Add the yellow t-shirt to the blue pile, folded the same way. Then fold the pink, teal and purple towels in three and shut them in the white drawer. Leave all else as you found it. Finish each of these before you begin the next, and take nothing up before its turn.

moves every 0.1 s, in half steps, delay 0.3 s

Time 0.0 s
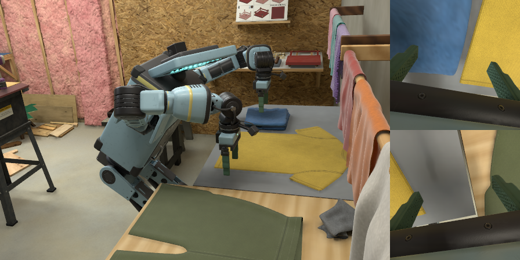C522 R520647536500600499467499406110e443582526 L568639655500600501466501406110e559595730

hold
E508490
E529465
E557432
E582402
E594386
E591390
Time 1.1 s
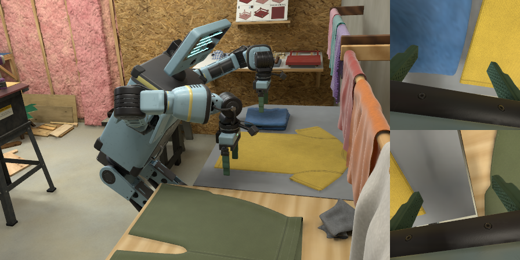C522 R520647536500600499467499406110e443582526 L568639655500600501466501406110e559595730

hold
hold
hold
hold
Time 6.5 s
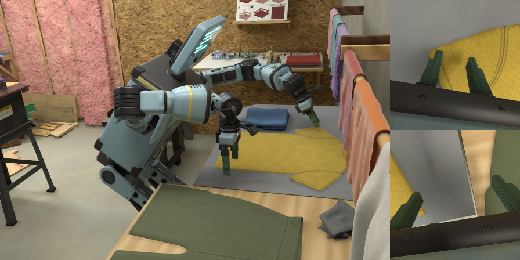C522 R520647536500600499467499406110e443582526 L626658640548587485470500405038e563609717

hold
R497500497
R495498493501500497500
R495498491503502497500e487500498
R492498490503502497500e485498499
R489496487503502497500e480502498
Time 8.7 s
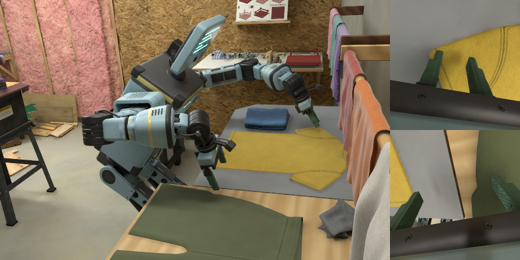C522 R509650526530591527475535410110e416602521 L626658640548587485470500405038e563609717

R525516536517484481500e505566490
R532514544517484481500e519566487
R540514552517482481500e526566491
R545512562516478484500e541566490
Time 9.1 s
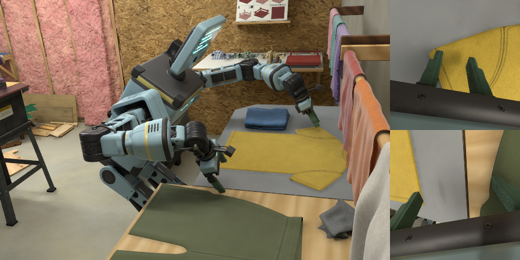C522 R513653532540582541490548413110e416615519 L626658640548587485470500405038e563609717

R549510574514474485500e559566492
R561510593516468486500e578570493 L502502499
R562512603516466490500e590564498
R562510616514462493500e603558504
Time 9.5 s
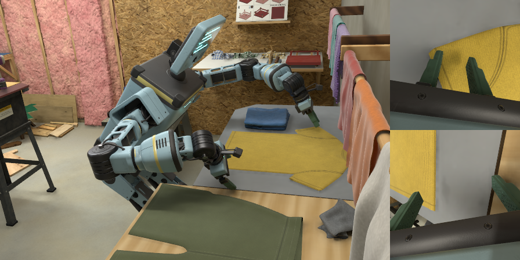C522 R522655544542572555510557418110e424628517 L625657640548586485470500405038e563609716

R503500501500500500500
R502500499
hold
hold
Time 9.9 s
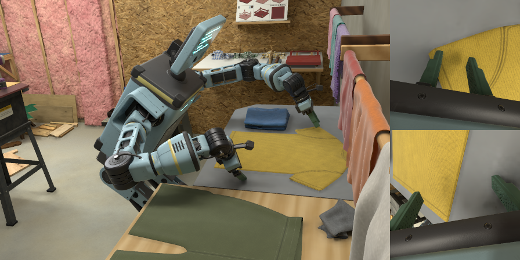C522 R528654553537571560519557420110e433634517 L626658640548587485470500405038e563609717

hold
R499498498500500500497
R499484503496494501500
R500468506494490500495
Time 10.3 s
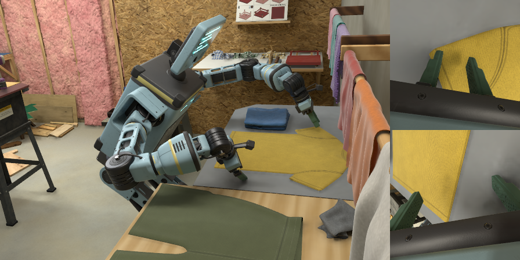C522 R528654553538570561520558421110e433634517 L626658640548587485470500405038e563609717

R500460513491486499500 L500502500
R499462515487484498495
R500470519487482498500
R502478523487482500496
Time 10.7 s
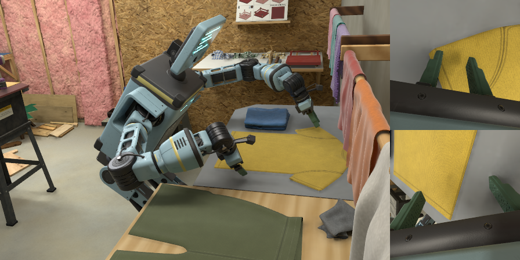C522 R528649554534572560525555420102e437635516 L626658640548587485470500405038e563609717

R502484529485480501500 L500500500
R500488536483480500494
R501490544483478500500
R500490549483478500494
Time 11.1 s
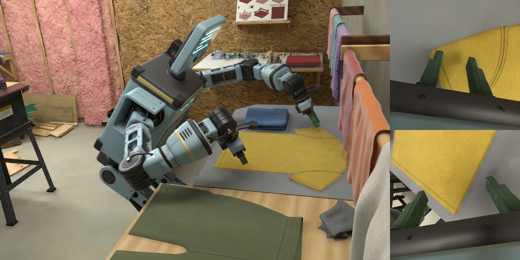C522 R528643560525579556538545419088e447636517 L626658640548587485470500405038e563609717

R503490556482476498500
R503492563482474498494
R503492567481474500500
R504492571481476500494e572484523
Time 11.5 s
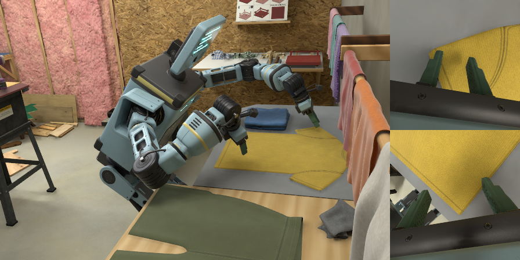C522 R528641570518585549551535421081e459636519 L626658640548587485470500405038e563609717

R505494575480474498500e571476526
R505496575480474498494e567462527
R506498576480474498500e563448529
R506498576480474498495e566450536
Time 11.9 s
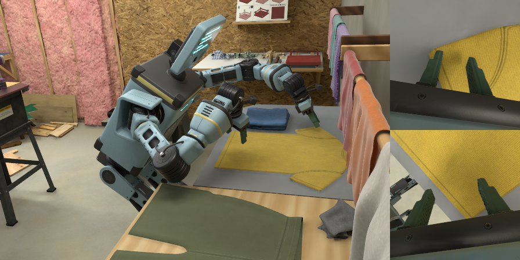C522 R529640585509592539565524428069e474632524 L626658640548587485470500405038e563609716

R507500574483474500500e563452541
R509502573483476500496e561452546
R510504577485480499500e565462558
R510508581487482498496e560458561
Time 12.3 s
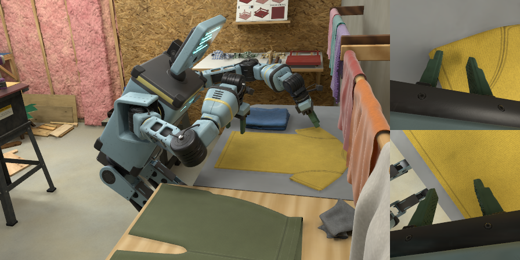C522 R531640602503596527579514440058e489622532 L626658640548587485470500405038e563609717

R510512583487482498500e557464565
R512514581487482498496e554472570
R513518578489484500500
R513520574489484500497
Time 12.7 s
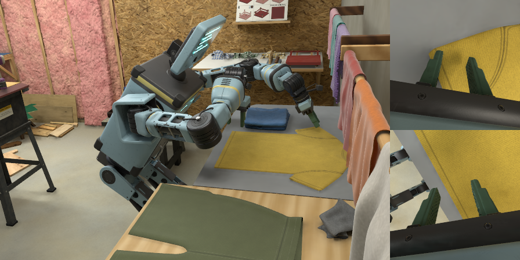C522 R534642621501599514588506453046e502613545 L626658640548587485470500405038e563609716

R511522566489484500500
R513520559489486498497
R513522548490486497500
R510524541491488499500
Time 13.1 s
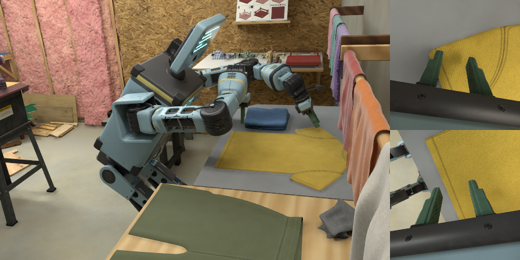C522 R536646635499600507592503462043e512611561 L626658640548587485470500405038e563608716

R509530533496492499500
R510536528
R510540522
R506538517500500500497
